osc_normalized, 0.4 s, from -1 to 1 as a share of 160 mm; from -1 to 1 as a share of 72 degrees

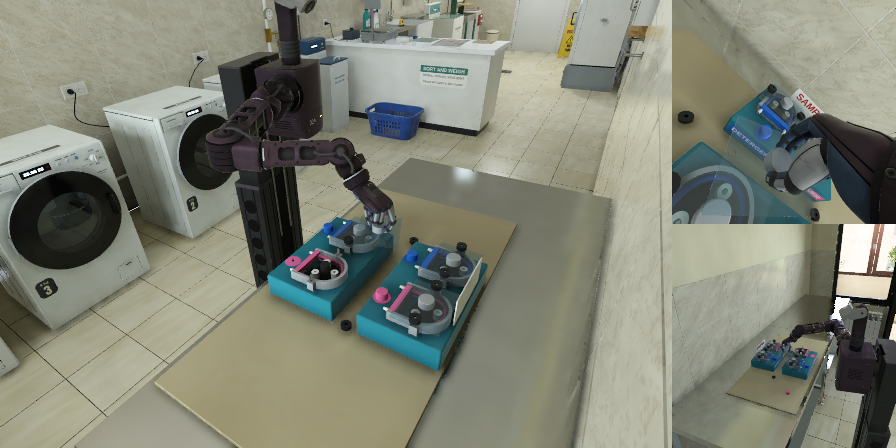R 469 -382 156, 0 0 -100, 98 -18 0, 28, tips 13 19 104, 20 59 105, 6 59 105, -9 36 48, -18 34 44. Base. Camera 718 -1154 691, -36 76 -55, 92 40 -5

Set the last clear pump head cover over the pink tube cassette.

[-0.410, -0.544, 0.068, -0.005, 0.002, -0.207, 0.68, 0.000, 0.000, 0.000, 0.000, 0.000, 0.000, 0.000, 0.000, 0.000, 0.000, 0.000, 0.000, 0.000, 0.000, 0.000, 0.000, 0.000, 0.000]
